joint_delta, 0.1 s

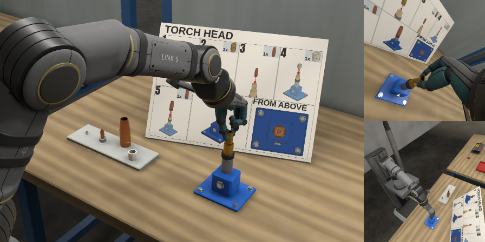R joints 50 22 41 98 -27 30 18, 557 -125 154, 0 -1 -100, 97 -25 1, 2, tips 11 29 105, 14 50 105, 6 37 60. Torso joints 531. Base. Camera -166 -500 660, 71 49 -51, 57 -82 2

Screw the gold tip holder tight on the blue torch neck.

R500500500500500500500498t503500500i499501500m500500500 B500500500
